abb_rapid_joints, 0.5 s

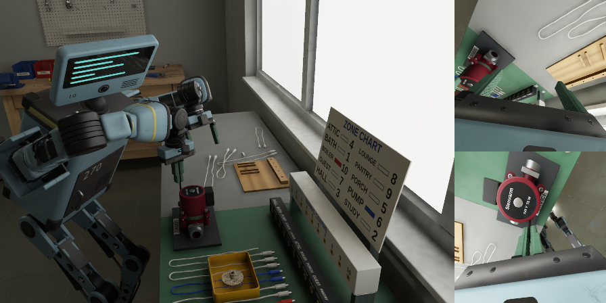R joints 150 18 -106 103 -64 78 106, 447 -32 172, 0 0 -100, -45 -89 0, 4. L joints 127 54 -73 129 91 -92 51, 446 192 199, 32 -15 -94, 42 91 0, 110. Torso joints 347. Base. Camera 997 -986 737, -33 85 -40, 94 35 -4
T_ROB_R: MoveAbsJ [150.1,17.7,-105.6,103.3,-64.3,78.5,106.2], vmax, fine, tool0;
T_ROB_R: g_MoveTo 4.4;
T_ROB_L: MoveAbsJ [127.2,54.3,-73.0,129.5,90.8,-91.5,50.6], vmax, fine, tool0;
T_ROB_L: g_MoveTo 109.9;
Set_torso [346.8];
Set_base [0.0,0.0,0.0];

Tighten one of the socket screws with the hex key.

T_ROB_R: MoveAbsJ [142.9,19.7,-97.6,103.6,-70.3,85.3,41.8], vmax, fine, tool0;
T_ROB_R: g_MoveTo 0.3;
T_ROB_L: MoveAbsJ [127.1,54.2,-73.1,129.5,90.7,-91.4,50.6], vmax, fine, tool0;
Set_torso [347.6];
Set_base [0.0,-0.1,0.0];
